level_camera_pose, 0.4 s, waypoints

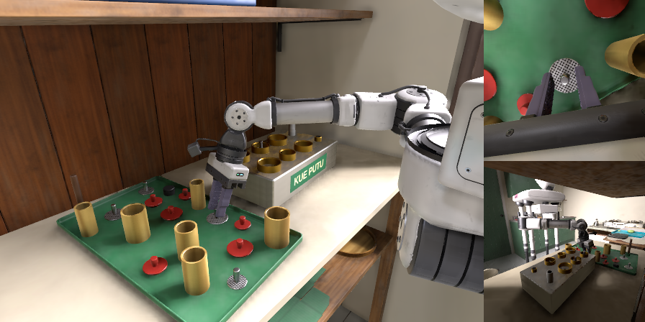R -71 387 622, -27 95 -17, -52 0 86, 30. Base. Camera 420, -1 40 92, 100 3 0
R482597405473595483448500586030 B500500500

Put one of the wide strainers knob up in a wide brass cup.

R482597405473595484448500586030
